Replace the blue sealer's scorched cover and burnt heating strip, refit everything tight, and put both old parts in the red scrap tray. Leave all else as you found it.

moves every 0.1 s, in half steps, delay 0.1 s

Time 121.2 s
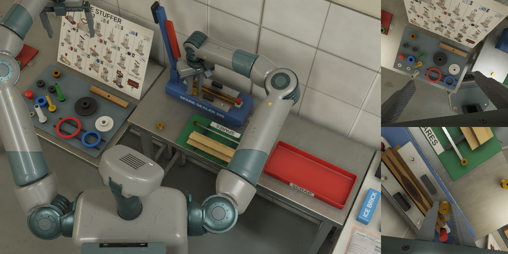C558 R500887536496600502414497448024e567811480 L398815542500600500600500501128e366769465

R499500498507350497500
R499500498507350497500e499520507
R497500499507350497500
R497498499507350497500
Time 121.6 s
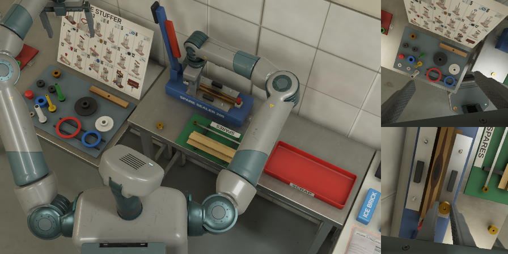C558 R500887536496600502481501402024e568814480 L398815541500600500600500501128e366769465

R497498499507350497500
R499498498507350497500
R499498498507352497500e498518505
R499498498507352497500
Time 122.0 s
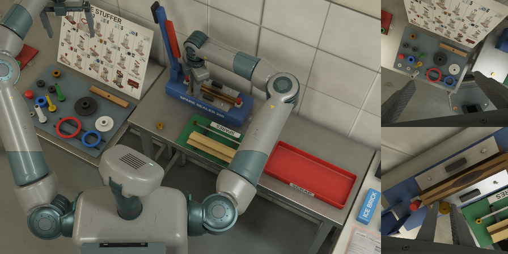C558 R500887536496600502560504420024e568817481 L398815542500600500600500501128e366769465

R499498498507350497500
R499500498507350497500
R498500496506350498500e498518505
R498500496505350496500
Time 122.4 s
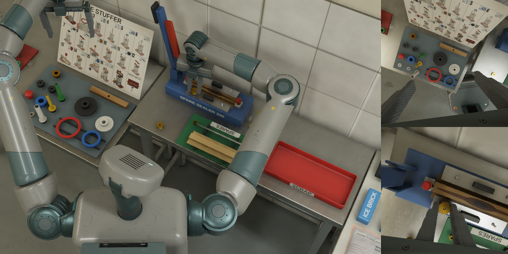C558 R499887536496600502599504491024e569820481 L398815541500600500600500501128e366769465

R498500496505358496500
R499500498505396496500
hold
R499500498502478499500
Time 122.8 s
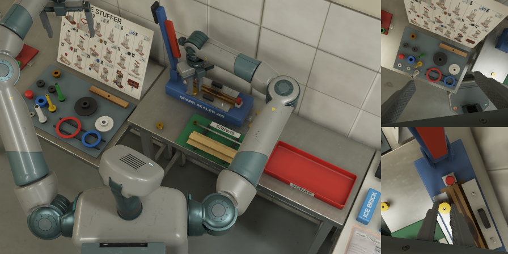C558 R499887536496600502585502552024e569821481 L398815541500600500600500501128e366769465

hold
hold
hold
R499500498498546501510e494494502
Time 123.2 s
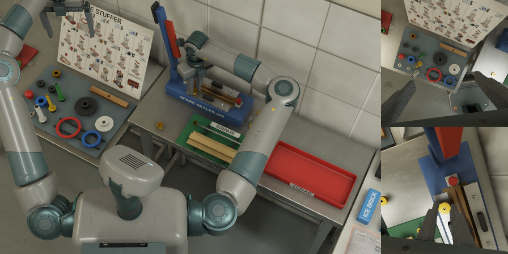C558 R499887536496600502584502554024e569822481 L398815541500600500600500501128e366769465

R499500498496592502509
R499498498497630503500
R501496497495644504500e496486500
R501496497495648504500
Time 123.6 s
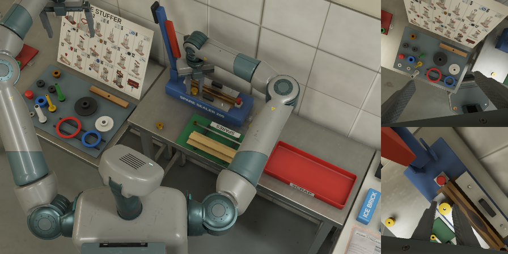C558 R499887536496600502600504499033e569820481 L398815542500600500600500501128e366769465

R499496498495650504500
R499498498494650502500
R499498498494650502500e492486501
R499498498495650504500
